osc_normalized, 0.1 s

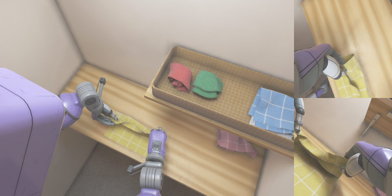R 458 -71 872, 47 14 -87, 84 24 49, 0, tips 15 44 122, 21 55 125, 5 52 124, -12 49 122. L 454 128 875, 15 -67 -73, 15 -71 69, 0, tips 15 -43 122, 21 -55 125, 4 -54 124, -13 -51 122. Base. Camera 183 -213 1748, 42 26 -87, 44 -90 -5

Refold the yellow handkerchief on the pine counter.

[-0.029, -0.001, -0.031, 0.000, -0.007, 0.000, 1.00, 0.000, 0.000, 0.000, 0.000, 0.000, 0.000, 0.000, 0.000, 0.000, 0.000, 0.000, 0.000, -0.031, -0.001, -0.028, 0.013, 0.005, 0.001, 1.00, 0.000, 0.000, 0.000, 0.000, 0.000, 0.000, 0.000, 0.000, 0.000, 0.000, 0.000, 0.000, 0.000, 0.000, 0.000]
